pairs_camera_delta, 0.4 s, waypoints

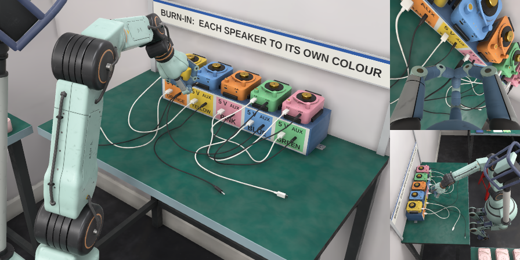R -18 -129 1457, 43 53 73, 84 6 -55, 0, tips 0 -9 132, 7 2 131, -6 6 133. Base. Camera 828, 1 -84 -54

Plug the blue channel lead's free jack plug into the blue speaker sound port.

position x=+23 y=+3 z=+34 rotation rx=+0.5 ry=-2.6 rz=-2.8 grip=-1 thumb thumb_x=+0 thumb_y=+3 thumb_z=-2 index index_x=-4 index_y=-1 index_z=-2 middle middle_x=+4 middle_y=-5 middle_z=-4
